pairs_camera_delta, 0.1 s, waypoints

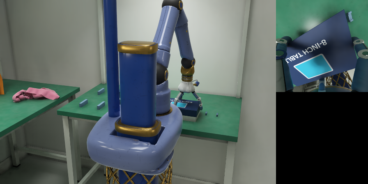R 262 80 1639, -1 95 30, 18 30 -94, 142, tips 0 -91 140, 75 42 143, -80 46 139. Base. Camera 1463, -1 -95 -32

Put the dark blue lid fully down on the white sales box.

position x=+0 y=+6 z=+2 rotation rx=+0.4 ry=-0.1 rz=+0.2 thumb thumb_x=-2 thumb_y=+12 thumb_z=+5 index index_x=-1 index_y=-1 index_z=+1 middle middle_x=+12 middle_y=-15 middle_z=+7 | base forward=+0 left=-1 turn_left=+0.0
